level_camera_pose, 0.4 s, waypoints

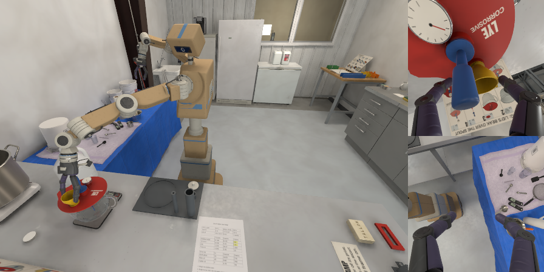R -534 379 1448, -17 92 -35, -89 0 45, 75, tips 0 -46 146, 0 45 147. L -568 596 451, -6 87 -49, 87 -19 -45, 85, tips 0 51 146, 0 -51 146. Base. Camera 807, -1 56 83, 100 1 0
R366595612483592465411500545075t500500500i500500500 L358649363494587451587481455085t500500500i500500500 B500500500

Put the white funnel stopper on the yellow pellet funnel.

R366595612483592465411500545074 L359649362494587451588481455085i500499500
